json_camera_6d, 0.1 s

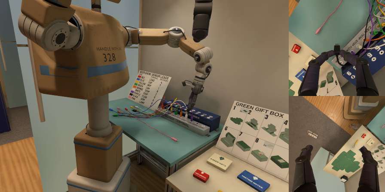R 81 -96 251, -3 95 30, 27 -28 92, 126, tips 0 -74 146, 0 74 147. L 267 64 991, -23 92 30, 9 -29 95, 11, tips 0 15 146, 0 -13 146. Base. Camera 1352, 3 -96 -29
{"right": {"position": [0.081, -0.096, 0.251], "rotation": [-0.962, -0.112, 0.248, 0.270, -0.277, 0.922], "gripper": 0.126, "thumb": [0.000, -0.074, 0.146], "index": [0.000, 0.074, 0.147]}, "left": {"position": [0.267, 0.064, 0.991], "rotation": [-0.968, -0.249, 0.020, 0.094, -0.287, 0.953], "gripper": 0.011, "thumb": [0.000, 0.015, 0.146], "index": [0.000, -0.013, 0.146]}, "base": [0.000, 0.000, 0.000]}

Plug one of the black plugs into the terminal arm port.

{"right": {"position": [0.081, -0.096, 0.251], "rotation": [-0.962, -0.113, 0.248, 0.270, -0.275, 0.923], "gripper": 0.126, "thumb": [0.000, -0.074, 0.146], "index": [0.000, 0.074, 0.147]}, "left": {"position": [0.278, 0.056, 0.997], "rotation": [-0.930, -0.220, 0.296, 0.349, -0.265, 0.899], "gripper": 0.000, "thumb": [0.000, -0.002, 0.138], "index": [0.000, 0.014, 0.133]}, "base": [0.000, 0.000, 0.000]}
